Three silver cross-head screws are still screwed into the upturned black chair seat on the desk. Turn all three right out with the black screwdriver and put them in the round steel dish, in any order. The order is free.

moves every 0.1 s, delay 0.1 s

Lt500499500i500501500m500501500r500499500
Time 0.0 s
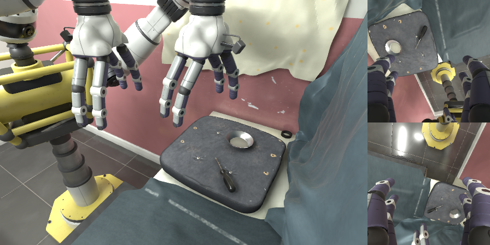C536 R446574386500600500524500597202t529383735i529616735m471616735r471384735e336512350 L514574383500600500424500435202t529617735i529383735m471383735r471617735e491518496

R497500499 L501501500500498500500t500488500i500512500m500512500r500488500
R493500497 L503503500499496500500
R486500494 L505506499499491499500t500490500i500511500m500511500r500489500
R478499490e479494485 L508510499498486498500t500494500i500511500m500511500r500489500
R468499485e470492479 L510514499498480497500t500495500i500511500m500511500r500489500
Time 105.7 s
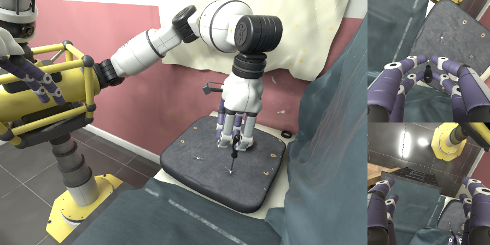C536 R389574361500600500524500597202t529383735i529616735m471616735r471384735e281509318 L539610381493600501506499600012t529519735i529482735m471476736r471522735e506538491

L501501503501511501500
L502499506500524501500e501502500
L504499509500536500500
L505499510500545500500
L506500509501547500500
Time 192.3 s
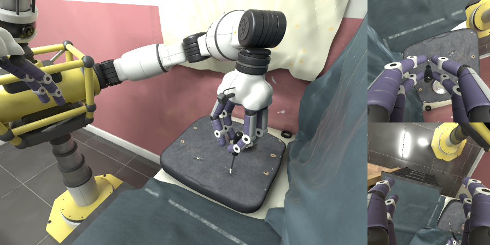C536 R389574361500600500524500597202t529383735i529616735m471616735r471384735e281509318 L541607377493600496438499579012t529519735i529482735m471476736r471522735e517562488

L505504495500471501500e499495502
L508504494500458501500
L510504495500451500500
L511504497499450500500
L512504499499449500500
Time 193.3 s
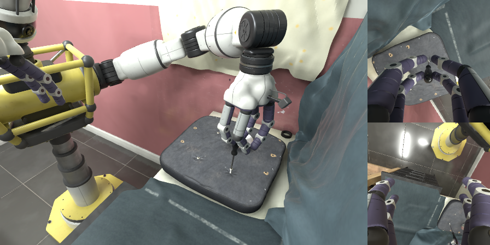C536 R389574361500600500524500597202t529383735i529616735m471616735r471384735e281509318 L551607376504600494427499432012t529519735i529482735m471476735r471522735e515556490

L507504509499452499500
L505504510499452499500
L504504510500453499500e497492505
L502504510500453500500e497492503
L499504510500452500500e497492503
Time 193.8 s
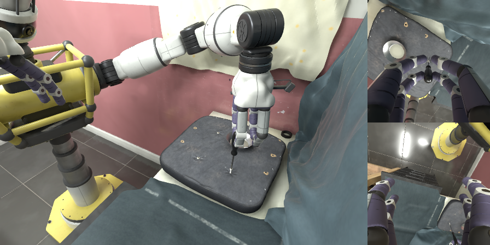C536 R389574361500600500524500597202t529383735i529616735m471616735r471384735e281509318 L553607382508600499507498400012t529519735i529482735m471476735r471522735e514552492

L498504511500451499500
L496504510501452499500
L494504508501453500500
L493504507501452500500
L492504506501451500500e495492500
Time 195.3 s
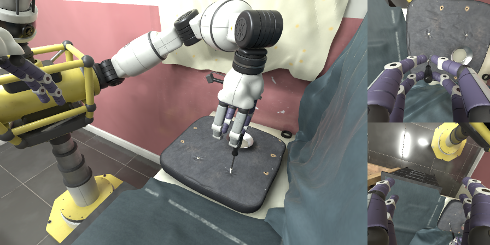C536 R389574361500600500524500597202t529383735i529616735m471616735r471384735e281509318 L540607384494600504535498593012t529519735i529482735m471476735r471522735e508541491

L499504494500470501500
L500504496500483501500e498497499
hold
hold
hold
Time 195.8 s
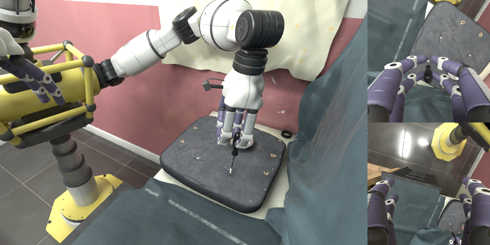C536 R389574361500600500524500597202t529383735i529616735m471616735r471384735e281509318 L539607382493600502508498600012t529519735i529482735m471476735r471522735e507540490

L501501503500511501500
L502499506500524501500
L504498508500536500500
L504498509501543500500
L505499509501547500500
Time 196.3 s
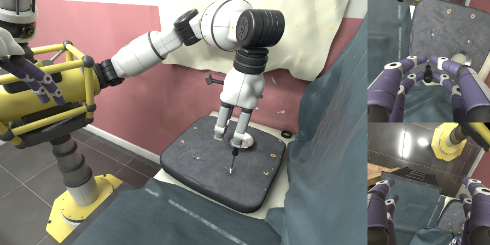C536 R389574361500600500524500597202t529383735i529616735m471616735r471384735e281509318 L541607385494600505555499584012t529519735i529482735m471476736r471522735e508542491

L507501507501547500500
L509501506501547500500
L510500505500547499500
L511500503500547499500
L510500501500545500500
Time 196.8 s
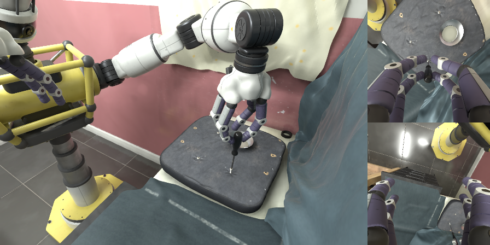C536 R389574361500600500524500597202t529383735i529616735m471616735r471384735e281509318 L545607388500600508598499518012t529519735i529482735m471476736r471522735e511546492

L510500498501546500500
L510500497500546499500
L509500495500546499500e502504501
L508501495500540499500e501502502
L506502495500533499500
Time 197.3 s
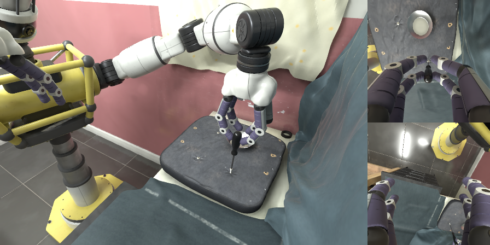C536 R390574361500600500524500597202t529383735i529616735m471616735r471384735e281509318 L551607387506600506577499436012t529519735i529482735m471476736r471522735e513550492

L502503498499513499500
L499503502499489499500
L495504504500470499500e496491502
L492504505500458500500e494487500
L491504505501452500500
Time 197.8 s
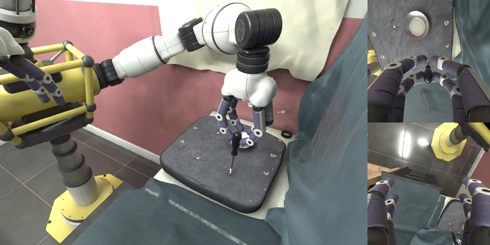C536 R389574361500600500524500597202t529383735i529616735m471616735r471384735e281509318 L550607387506600506586498449012t529519735i529482735m471476735r471522735e512548493

L491503504501451500500
L490503502501451500500
L489504499501452500500
L489504497501452500500e495493497
L490503496501452500500e495492496
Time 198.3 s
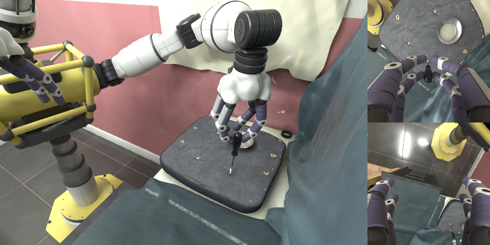C536 R389574361500600500524500597202t529383735i529616735m471616735r471384735e281509318 L544607388500600508596498527012t529519735i529482735m471476735r471522735e510546492

L492503495501452501500e496494496
L493503493500453501500e496494497
L495503493500460501500
L496503494501468501500
L499503497501482501500
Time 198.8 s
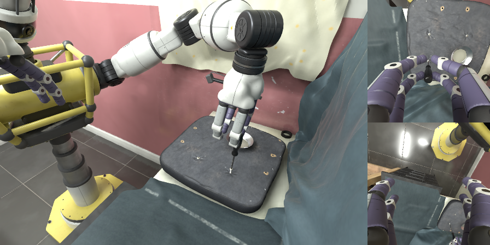C536 R389574361500600500524500597202t529383735i529616735m471616735r471384735e281509318 L540607384494600505546498589012t529519735i529482735m471476736r471522735e508541491

hold
L500503501500498500500
hold
L500503500
hold
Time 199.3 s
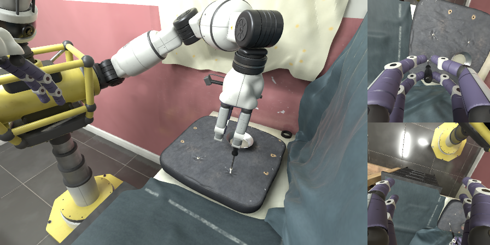C536 R389574361500600500524500597202t529383735i529616735m471616735r471384735e281509318 L540607384494600504537499593012t529519735i529482735m471476736r471522735e507541491

L500502500
L500500500
L500496500500500501500
L500492501500503501500
L500487503501511500500
L500485505501521499500
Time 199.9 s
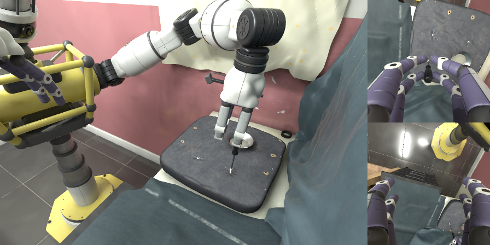C536 R390574361500600500524500597202t529383735i529616735m471616735r471384735e281509318 L540606384493600504539499592012t529519735i529482735m471476736r471522735e507541490

L501487508500533499500
L501490511501541500500
L501494512501547500500e502501505
L499498510501549500500e503501506
L498499509501550500500e504503508
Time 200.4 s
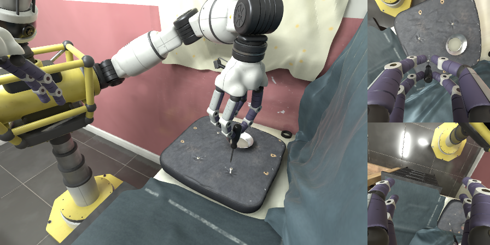C536 R390574361500600500524500597202t529383735i529616735m471616735r471384735e281509318 L541600389497600508587498550012t529519735i529482735m471476736r471522735e508541492

L500499507502550500500e504505508
L500500505502548500500e504505507
L499500503501549501500e504505507
L499500502501548501500
L498500500501548501500
